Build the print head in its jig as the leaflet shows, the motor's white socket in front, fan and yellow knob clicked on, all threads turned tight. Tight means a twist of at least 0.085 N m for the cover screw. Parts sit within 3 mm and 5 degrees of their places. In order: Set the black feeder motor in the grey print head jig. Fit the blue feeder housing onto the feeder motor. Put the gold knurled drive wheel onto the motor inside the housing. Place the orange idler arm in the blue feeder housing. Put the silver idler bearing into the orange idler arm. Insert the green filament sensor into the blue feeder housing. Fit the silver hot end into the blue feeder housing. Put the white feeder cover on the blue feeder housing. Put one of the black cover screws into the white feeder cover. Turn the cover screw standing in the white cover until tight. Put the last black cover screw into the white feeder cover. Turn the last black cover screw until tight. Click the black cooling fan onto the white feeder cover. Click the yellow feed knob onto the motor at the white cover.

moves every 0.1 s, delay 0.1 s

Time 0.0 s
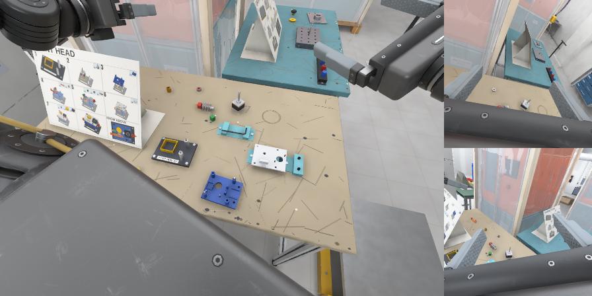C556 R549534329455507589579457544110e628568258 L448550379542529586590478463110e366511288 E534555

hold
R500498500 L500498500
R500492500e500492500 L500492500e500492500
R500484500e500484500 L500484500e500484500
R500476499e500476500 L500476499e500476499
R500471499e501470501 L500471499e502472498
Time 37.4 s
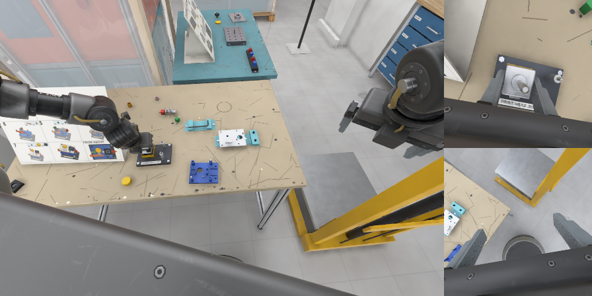C556 R578581308530591528580492441110e604483272 L422666363495591542599500511042e378562320 E514555

L501503500
L501505499
L500509499
L500511499
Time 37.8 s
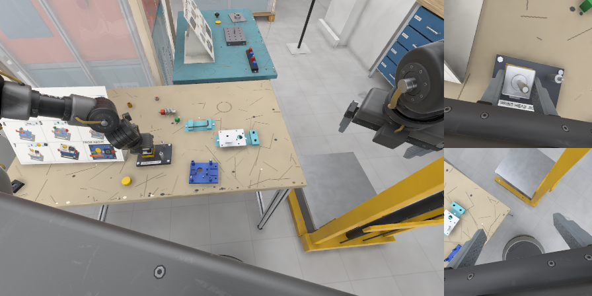C556 R578581308530591528580492441110e604483272 L423668363496591541600500509042e379563320 E514555

L500510500
L500506499
L500502499
hold
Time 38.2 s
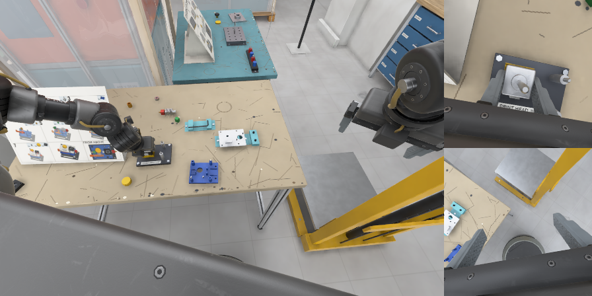C556 R578581308530591528580492441110e604483272 L423671363496591542600500509042e379565320 E514555

hold
hold
L500501500500500500512
hold
hold
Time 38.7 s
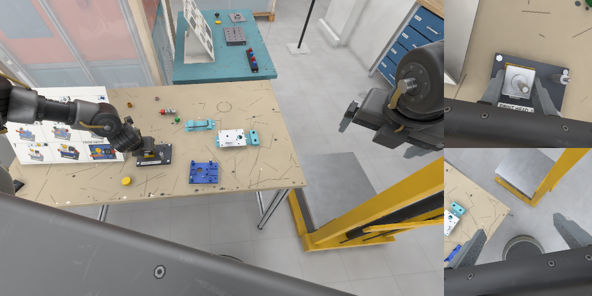C556 R578581308530591528580492441110e604483272 L422672363496591542600500509050e379565321 E514555

hold
L500500500
hold
hold
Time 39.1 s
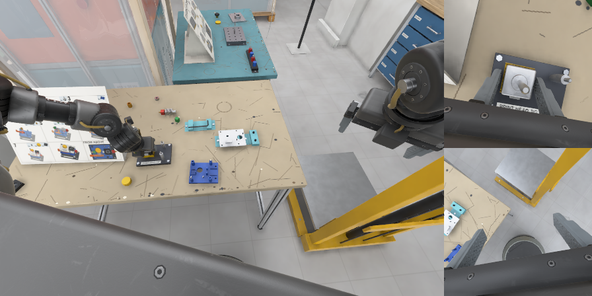C556 R578581308530591528580492441110e604483272 L422672363496591542600500509054e379565320 E514555

hold
L500494500
L500486500
L501472500
L502459499500501500500
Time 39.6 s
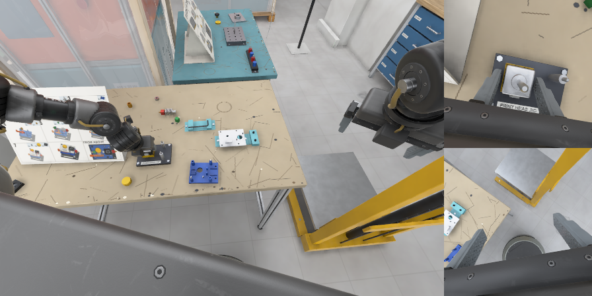C556 R578581308530591528580492441110e604483272 L422670363496591542600500509054e379564320 E514555

L508449497498506501500e493468499
L516448493496512502500
L529465488494522503500
L539486484492530504540
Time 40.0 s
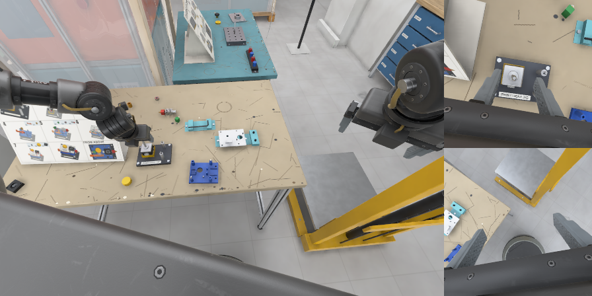C556 R578581308530591528580492441110e604483272 L426650362499592540600501499054e376552320 E514555

L544504482492535504540
L545512482493536503540
L545516481494536502540
L545516481495536500532e525507516
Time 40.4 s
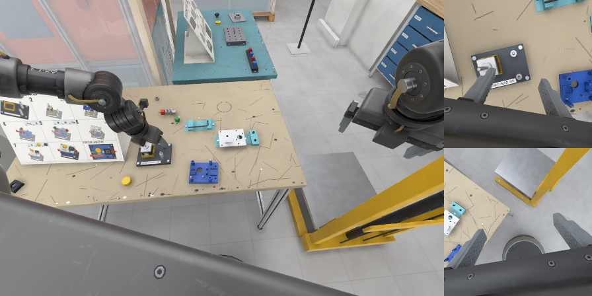C556 R578581308530591528580492441110e604483272 L443651355510595528589504455085e384553326 E514555

L545515481496536499500
L545516481497536498500
L545516481499536497500
L544515482500536495500
